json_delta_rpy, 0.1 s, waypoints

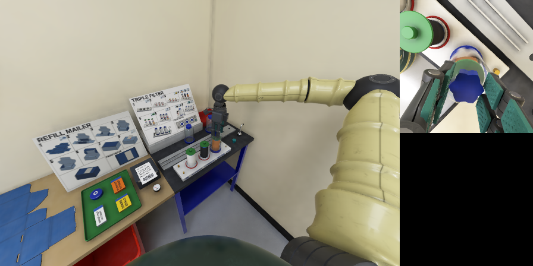R 692 -296 981, 0 0 -100, 72 -69 0, 39. Base. Head -16 39. Camera 132 -25 1466, 75 -22 -63, -28 -96 0

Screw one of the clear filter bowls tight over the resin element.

{"arm": {"position": {"x": 2.0, "y": 0.4, "z": 0.1}, "rotation": {"roll": -0.1, "pitch": 0.1, "yaw": -36.3}, "grip": 0.23}, "base": {"forward": 0.1, "left": 0.0, "turn_left": 0.0}, "head": {"pan": 0.4, "tilt": 0.1}}
